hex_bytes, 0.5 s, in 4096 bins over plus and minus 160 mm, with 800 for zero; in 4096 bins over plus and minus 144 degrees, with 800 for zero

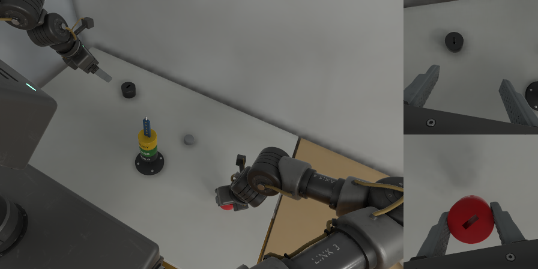R 171 785 328, -6 96 26, 97 0 23, 54. L -255 639 683, 38 86 32, 64 1 -77, 84. Base. Camera 863, 9 81 58, 99 -11 0

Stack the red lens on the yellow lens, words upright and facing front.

BA956B47987C7FF63A9868008008008008008003B7800800800
